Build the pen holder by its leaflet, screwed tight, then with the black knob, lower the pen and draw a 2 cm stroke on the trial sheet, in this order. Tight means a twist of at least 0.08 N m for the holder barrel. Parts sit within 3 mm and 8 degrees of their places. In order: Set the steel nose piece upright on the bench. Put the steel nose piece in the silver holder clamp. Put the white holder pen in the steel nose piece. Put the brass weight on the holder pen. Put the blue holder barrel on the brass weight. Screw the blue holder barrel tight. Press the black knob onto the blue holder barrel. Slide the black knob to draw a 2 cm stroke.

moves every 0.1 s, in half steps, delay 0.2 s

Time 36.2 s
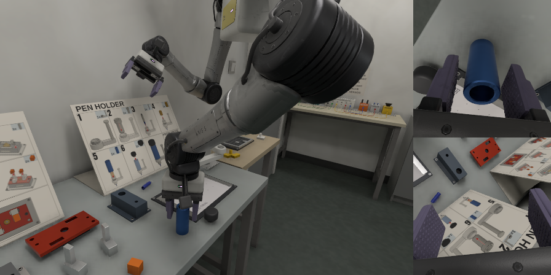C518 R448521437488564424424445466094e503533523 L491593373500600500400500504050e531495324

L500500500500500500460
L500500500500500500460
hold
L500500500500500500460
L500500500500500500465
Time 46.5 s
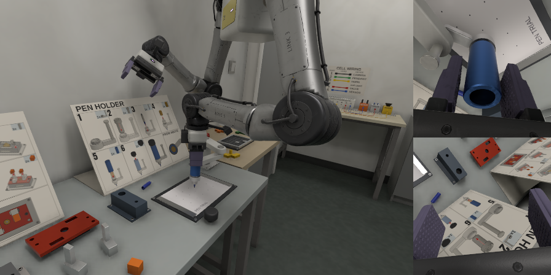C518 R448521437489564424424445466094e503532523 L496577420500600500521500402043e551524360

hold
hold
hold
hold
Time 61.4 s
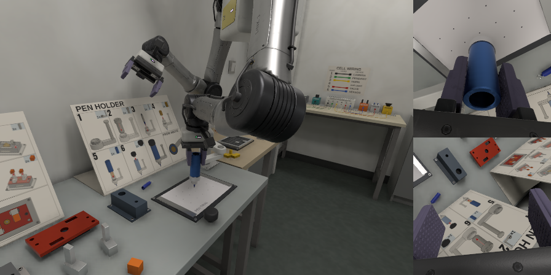C518 R448521437488564424424445466094e503533523 L496578420500600500401500489032e526516345

L500500502500612500500
L500500502500612500500
L500500502500614500500
L500500502500614500500
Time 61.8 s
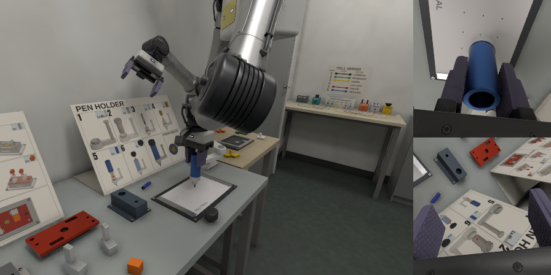C518 R448521437488564424424445466094e503533523 L496578420500600500424500565032e513512343

L500500502500614500500e431470504
L500500500500614500500
L498500500500614500500
L498500500500612500500
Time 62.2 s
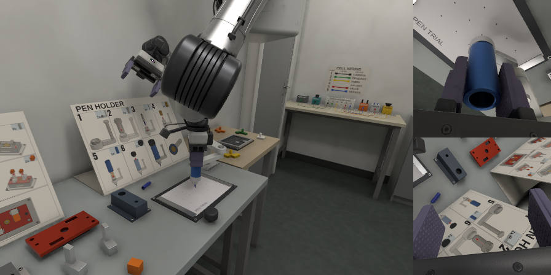C518 R448521437488564424424445466094e503533523 L496578420500600500497500600032e500506343

L500500500500614500500
L500500498500614500500
L501500498500616500500
L500500498500606500510
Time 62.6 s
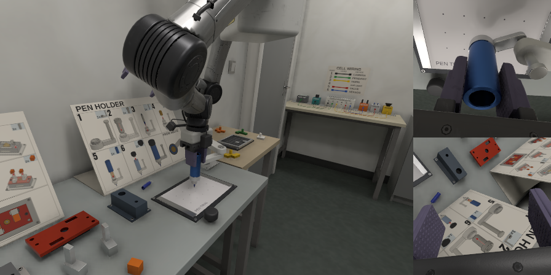C518 R448521437488564424424445466094e503533523 L496578420500600500571500570033e486500346

L500500500500570500500
hold
hold
hold
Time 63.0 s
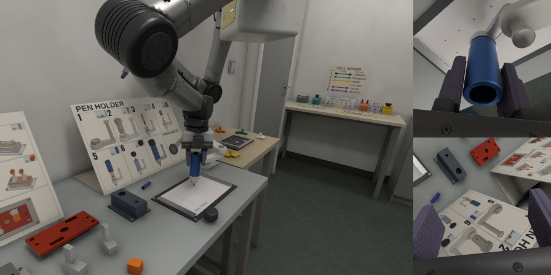C518 R448521437488564424424445466094e503533523 L496578420500600501598500518035e473493352

hold
L500472502
L501442498502496500503
L505424485513478503500
L513426466524456507507
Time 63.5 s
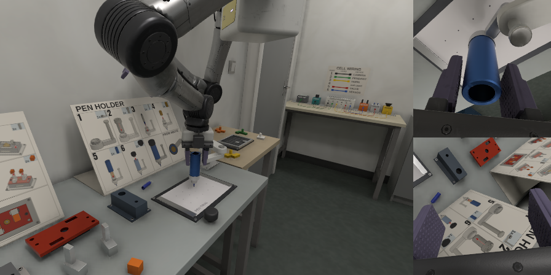C518 R448521437488564424424445466094e503533523 L496576420500600500599500516043e472492352

L525448441531442511500
L531476421535434517504
L532498410534430523500
L532510408531430528504
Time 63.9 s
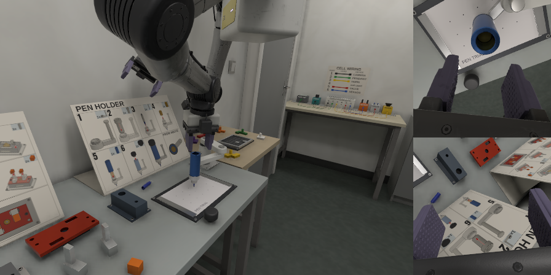C518 R448521437488563424424445466094e503532523 L499562414494599514591500541050e484484334

L528528417526434531500
L522544429521440530500
L514556447517446529500
L508560463513452528505
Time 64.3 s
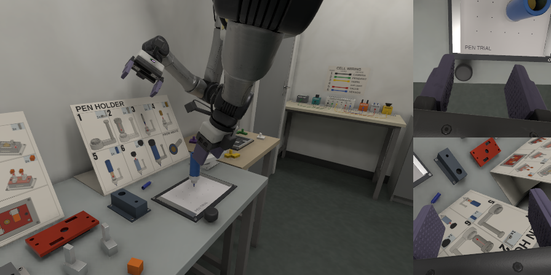C518 R448521437489563424424445466094e503532523 L505564396466590525560501580057e520478315

L505562476510454526500
L502562483508456525500
L500560490505460523500
L499552494503468520500e506562542
